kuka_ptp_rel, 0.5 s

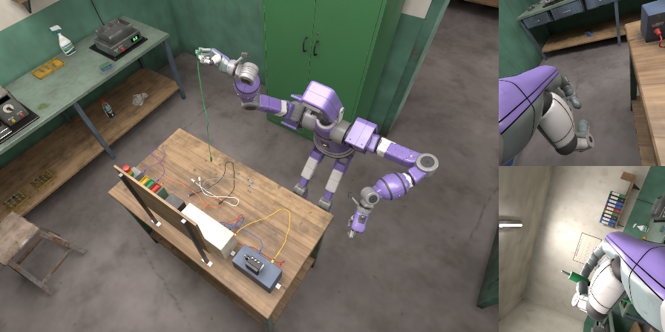R joints 154 31 -53 63 -19 -90 126, 476 -427 1711, 81 -47 35, -50 -87 0, 0, tips 18 36 105, 19 55 107, 7 45 63, -11 43 56. L joints 83 97 -72 132 48 -51 83, 422 351 943, 10 -22 -97, -91 -42 0, 11, tips 17 -28 106, 18 -66 108, 7 -43 74, -10 -40 66. Torso joints 425. Base. Camera 1166 427 2427, -43 -40 -81, -60 80 -8

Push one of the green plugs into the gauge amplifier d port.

L: GRIP(11.4)
